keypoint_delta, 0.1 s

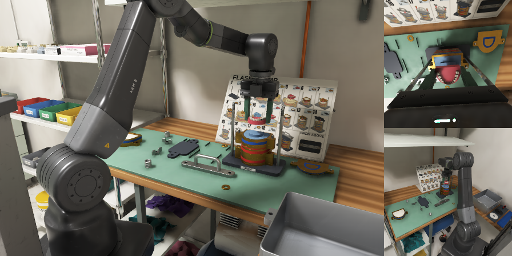R 208 274 873, -1 100 -1, 86 0 -51, 59. Base. Camera 448, -1 33 94, 100 2 0

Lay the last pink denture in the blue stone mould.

R500525499510500496492500506
